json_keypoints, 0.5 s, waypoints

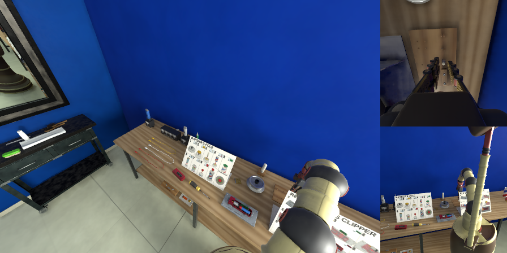R 424 -646 72, -1 0 -100, 71 -71 -1, 24. Base. Camera 63 169 1015, 80 -13 -59, -16 -99 0
{"arm": {"points": [424.2, -646.6, 192.1, 408.0, -630.4, 72.3, 439.1, -661.6, 71.9]}, "base": [0.0, 0.0, 0.000]}

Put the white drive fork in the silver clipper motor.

{"arm": {"points": [425.0, -646.4, 174.1, 408.8, -630.1, 54.3, 439.8, -661.3, 53.9]}, "base": [0.2, 0.4, 0.000]}
